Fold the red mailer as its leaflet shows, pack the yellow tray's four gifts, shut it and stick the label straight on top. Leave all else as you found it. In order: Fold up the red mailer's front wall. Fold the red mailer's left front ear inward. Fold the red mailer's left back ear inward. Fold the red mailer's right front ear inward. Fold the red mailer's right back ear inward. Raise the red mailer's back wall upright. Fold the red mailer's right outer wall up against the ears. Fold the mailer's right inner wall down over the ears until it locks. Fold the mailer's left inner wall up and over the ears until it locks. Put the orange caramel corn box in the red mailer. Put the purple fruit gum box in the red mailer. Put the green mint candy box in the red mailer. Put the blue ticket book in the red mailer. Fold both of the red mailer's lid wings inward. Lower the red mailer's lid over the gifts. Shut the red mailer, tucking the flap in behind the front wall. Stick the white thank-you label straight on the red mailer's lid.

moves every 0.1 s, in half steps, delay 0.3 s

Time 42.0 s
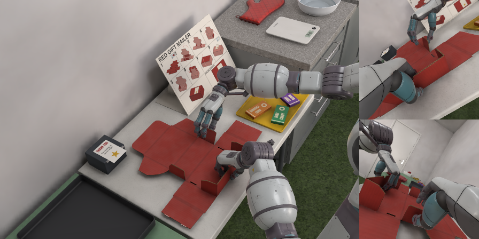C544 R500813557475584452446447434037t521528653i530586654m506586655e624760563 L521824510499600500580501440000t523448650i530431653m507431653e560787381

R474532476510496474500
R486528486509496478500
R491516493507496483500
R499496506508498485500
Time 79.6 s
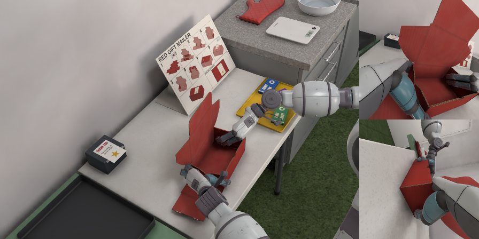C544 R519822556431569520455479413006t521545651i529570653m505572655e675774556 L501820510540563566585500448119t521520647i530357644m506362648e561783363

hold
R496536499
hold
hold
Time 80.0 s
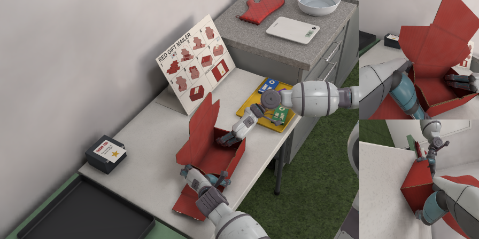C544 R519824555433572518454478414005t518545651i530569653m506572655e674773557 L501819510540563566585500448119t522520647i530357643m506362648e561783363

R496510499t502503499i500499499m500497499
R496488499508500511500t500499500i500499500m500499500
R489480498506496499500i500501500m500501500
R487474494505494483500
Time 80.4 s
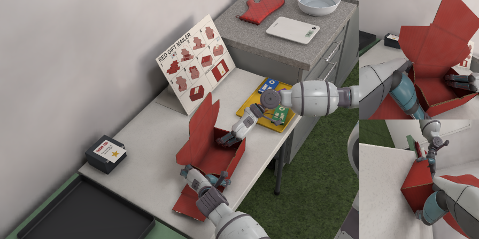C544 R519824555434572518453479414005t518545651i530569653m506572655e674773557 L501820510540563566585500448119t522520647i530357643m506362648e561783363

R489474494501494469500t500501500i500502500m500502500
R496484490498494464500t500501499m500502500
R505490493494494463500t500499499i500505500m500505500
R509492494492494461500t501493499i500512500m500510499
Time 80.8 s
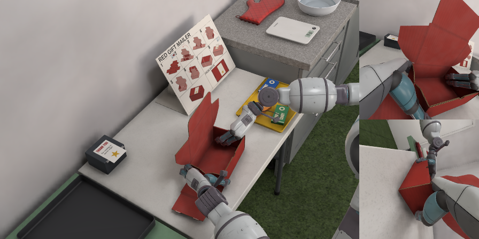C544 R518821555437576518454483413010t518541652i530570654m506573655e672771561 L500819510540563566586500448119t522520647i530357643m506362648e561783363

R513492496489494459500t503493500i500514500
R515494495487492460500t503493501i500511500
R516496497487492460500t502498501i500507500
R516498497487492460500t501501501i500503501
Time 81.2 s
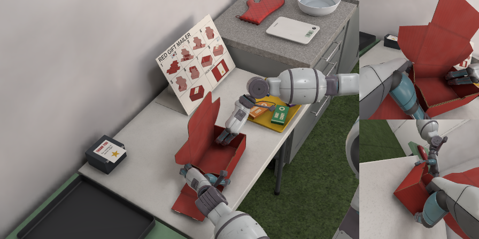C544 R520819554458589514455492411022t518536652i530577654m506578655e662766568 L500819510540563566585500448119t521520647i531358644m506362648e561783363

R514496498489494459500i500497500 Lt501494502i498504502
R514498498490494463500i500495500m500499500
R510498498494496475500t500501500i500495500
hold
